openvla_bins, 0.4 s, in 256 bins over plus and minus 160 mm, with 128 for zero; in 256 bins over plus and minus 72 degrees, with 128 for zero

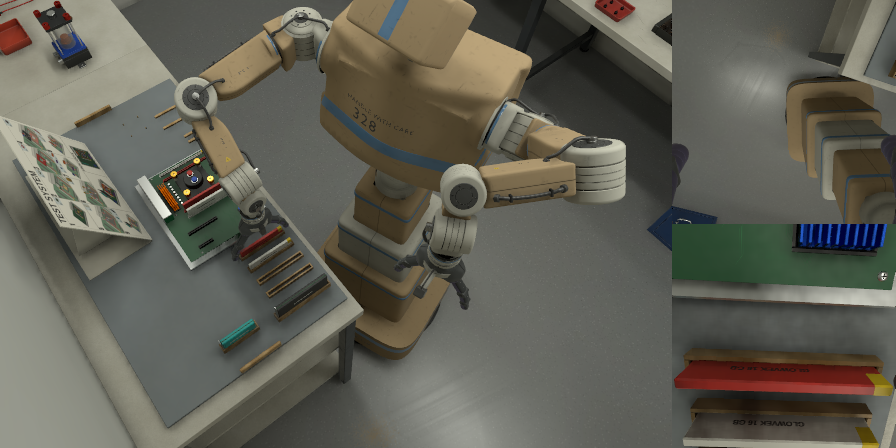R -204 46 1504, 1 47 89, 80 -54 28, 126, tips 0 -83 141, 0 82 142. L 190 122 1098, 1 47 88, -84 -48 26, 126, tips 0 75 146, 0 -74 147. Base. Camera 1388, 0 -47 -88

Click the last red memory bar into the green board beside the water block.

127 127 129 128 128 128 255 128 133 130 128 124 130 128 128 128 128 128 128 255 128 128 128 128 128 128 128 128 128
